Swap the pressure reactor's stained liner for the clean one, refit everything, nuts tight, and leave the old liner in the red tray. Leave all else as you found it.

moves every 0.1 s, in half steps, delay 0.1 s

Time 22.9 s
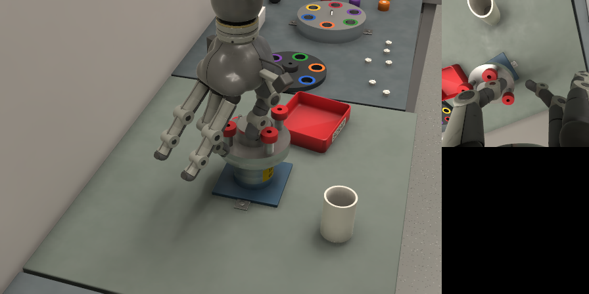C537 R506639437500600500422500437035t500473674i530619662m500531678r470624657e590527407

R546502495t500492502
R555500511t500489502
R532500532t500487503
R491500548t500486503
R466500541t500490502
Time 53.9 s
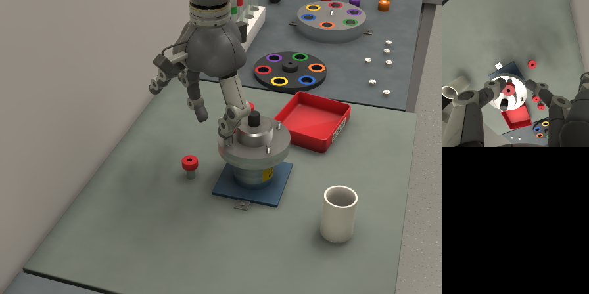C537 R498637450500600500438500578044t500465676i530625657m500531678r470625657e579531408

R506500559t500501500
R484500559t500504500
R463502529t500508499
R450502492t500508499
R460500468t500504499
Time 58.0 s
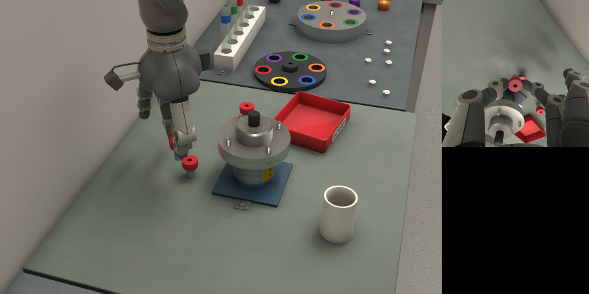C537 R478650451501600500467501594023t500476675i530601674m500522677r470605672e558545409

R474560503501518504500
R490542501501510504500i500498501
R498528501
R500514500
R502506499
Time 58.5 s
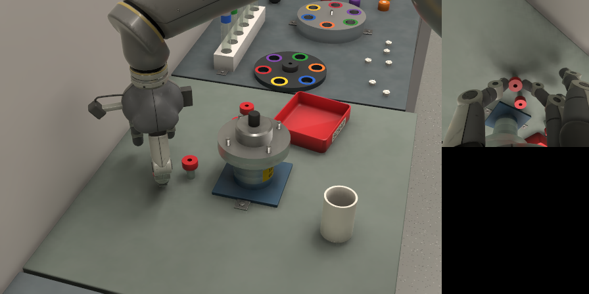C537 R471665452500600500480500598023t500476675i530595676m500522677r470601674e550553410

hold
R500500500
hold
hold
Rt500510497m500484495r500499500
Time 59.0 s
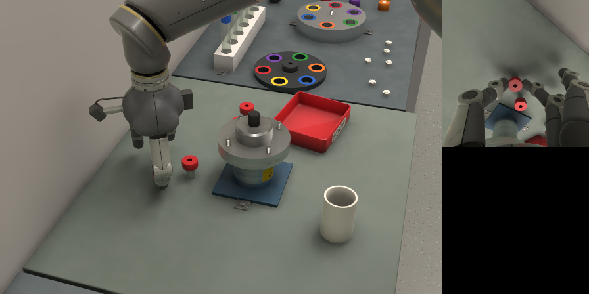C537 R471665452500600500480500598023t500476675i530595676m500522677r470601674e550553410

R500498500t500503499m500494498
Rt500499500m500501500r500501500
Rt500498500m500502500
Rt500497500m500503500
Rt500496500m500503500
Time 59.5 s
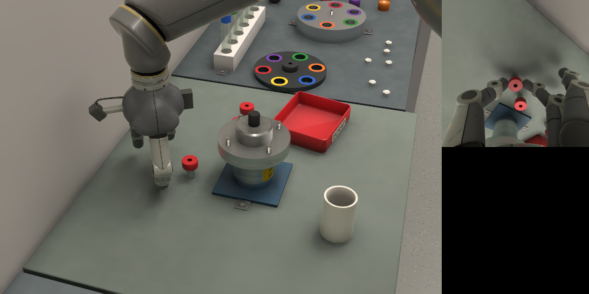C537 R471665451500600500480500598028t500474675i530595676m500525678r470602674e550553410

Rt500493500i500515492m500506500r500508494
Rt500498500i500526484m500501500r500514490
R501484502500502500500t500503500i500526483m500495499r500521485
R502460501t500509498i500511492m500487497r500511492
R513434501500508500500t500501500i500507494m500498500r500509492
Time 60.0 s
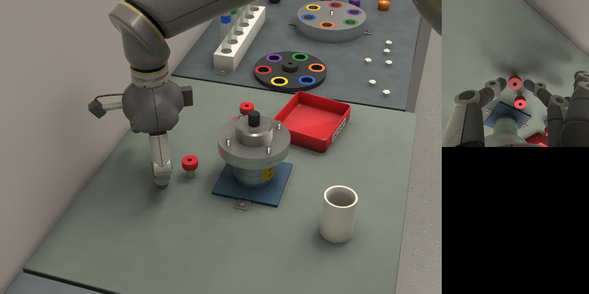C537 R471663452500600500481500598031t500471675i530620661m500525678r470618662e550553410

R530418502500516500500t500506499i500499500m500492498r500501499
R551416504500522500500t500499501i500504497m500505502r500504497
R570424505499524498500r500503498
R581436506499524498500
R589444506499524498500
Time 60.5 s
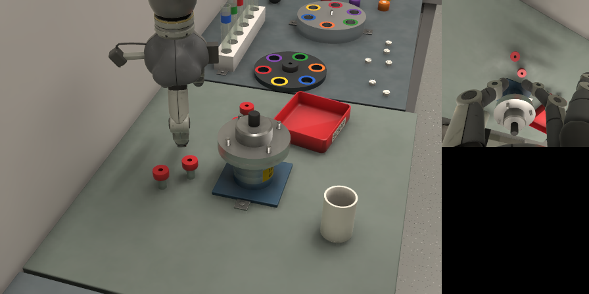C537 R484642453499600500498499600027t500474675i530625657m500524678r470625657e563541406

R591452507499524498500
R590458508499524498500i500501499
R579472506499524498500
R566486506499524498500
R545508504499522496500
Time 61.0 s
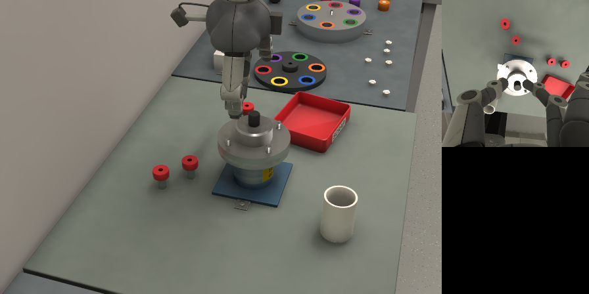C537 R509630455499600501524500597028t500473676i530623658m500525678r470625657e587527402

R523530502499516496500i500502498
R508540500499508498500
R502532499
R500520500
R498510501
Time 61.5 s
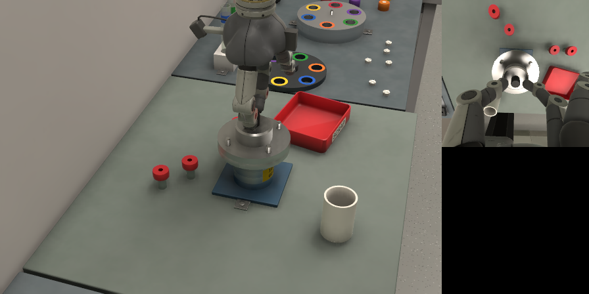C537 R512638455500600500532500595029t500473676i530623659m500525678r470625657e586528402

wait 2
Rt500501500i500502498m500499500
R500500500t500504500m500494500
R500502500
Rt500504500m500494500
Rt500504500m500494499
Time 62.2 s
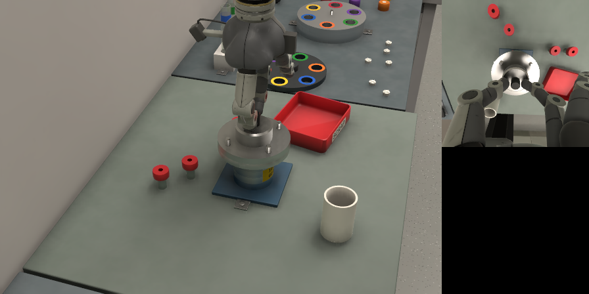C537 R512639455500600500532500595022t500476676i530622659m500521678r470625657e585528402

Rt500504500m500499499
Rt500501500
Rt500509496i500501499m500483493r500498502
Rt500520491i500498502m500466484r500495505
Rt500528486i500494505m500456474r500491507
Ri500492506m500458475r500492507
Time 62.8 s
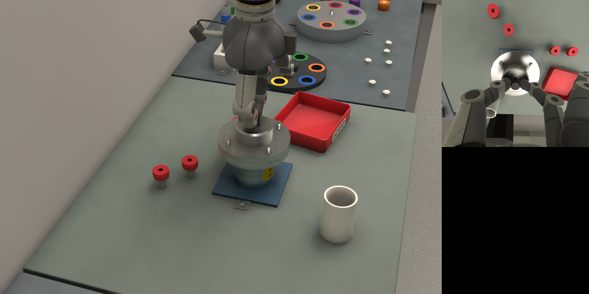C537 R512639455500600500532500595014t500480675i530620661m500517677r470621660e585528402

Ri500492506r500492506
R502498499i500494504r500492506
Ri500498501r500492505
Rr500492505
R502490499
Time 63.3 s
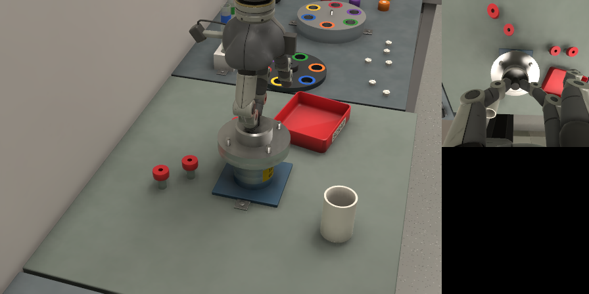C537 R512639455500600500531500595013t500481675i530606672m500517677r470610669e585528402

R502474499i500504497m500458476r500493504
R499454498500498500500
R497438497500492500500
R490432480500482500500m500458475r500497501
R481448456500470500500
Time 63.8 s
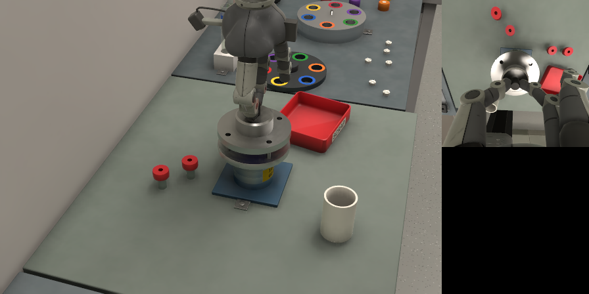C537 R512632455500600500529500596013t500480675i530602674m500517678r470601674e588527402

R470470432500464500500r500497501
R461488415500464500500r500496502
R458504410500466500500
R460520412498466501500
R465542423498464501500
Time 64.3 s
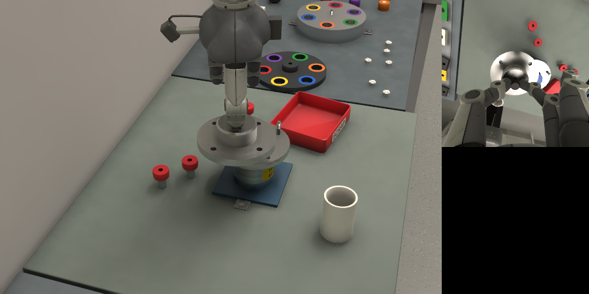C537 R503627436500600501498499600013t500480675i530602674m500517678r470596676e589526398

R474564439498464501500
R483580457498466501500
R491586476501464502500
R497580490501470502500
R501566498498484501500
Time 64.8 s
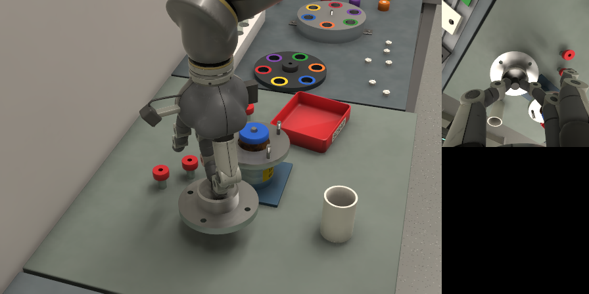C537 R496649420500600501460500592013t500480675i530602674m500517678r470595677e577531396

R503546503498494501500
R501528504501498502500
R502512501
R502502499
hold
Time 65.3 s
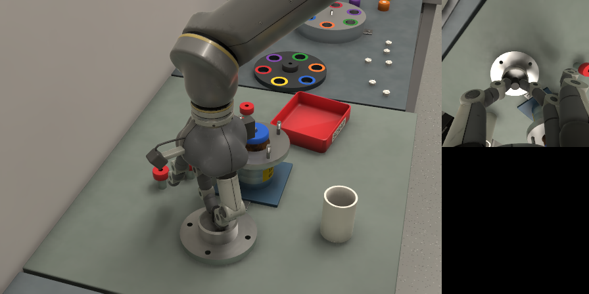C537 R496661420500600500456500590013t500480675i530602674m500517678r470595677e573533397

hold
R502500501t500514494i500503498m500477490
Rt500499500i500501500m500499500
R502498501t500498500m500501500
Rt500498500i500501499m500502500
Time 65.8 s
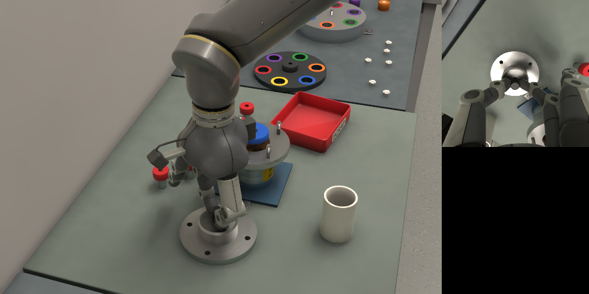C537 R496661420500600500456499590017t500478675i530602674m500518678r470595677e573533397

Rt500497500m500503500
R500500500t500493500i500507496m500509500r500509496
Rt500492500i500515490r500517491
Rt500496500r500517490
R500496500t500497501i500510493m500504500r500513491
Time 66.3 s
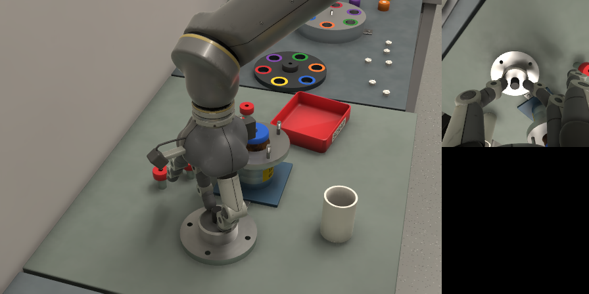C537 R496661420500600500456500590032t500471675i530612668m500526678r470607671e573533397

R500474500t500490501i500508493m500510500r500511492
R500448500500504500500t500486500i500506495m500513500r500511491
R503424503500516500500i500508493r500508493
R508410512500530500500
R514406527499536498500t500497500i500504496r500505496
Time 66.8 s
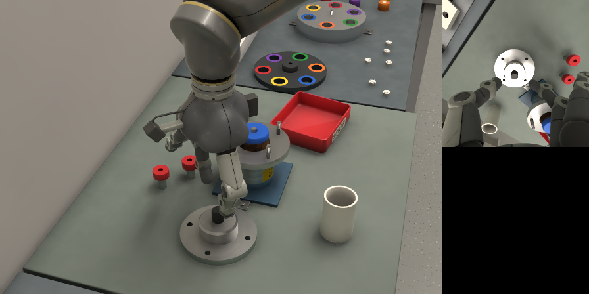C537 R497647421499600500464499593058t500459676i530622660m500540678r470621661e578531396

R522414546499536498500r500503497
R530436566499536498500i500502498r500504496
R536460583499536498500i500503497r500502498
R541486592500536500500
R541508592500536500500i500505496
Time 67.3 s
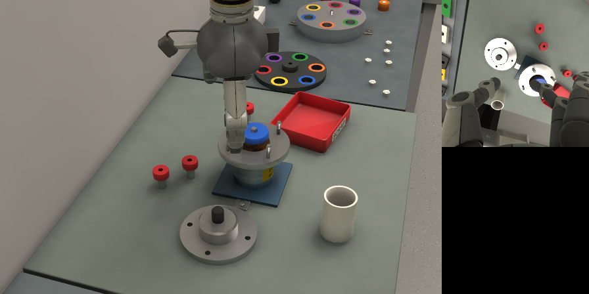C537 R504629438500600500498500600061t500457676i530621660m500541678r470625657e588527398

R537528579499536498500
R528546563501534498500i500503497
R517556537502528499500
R506558515500520500500
R502546506502510501500
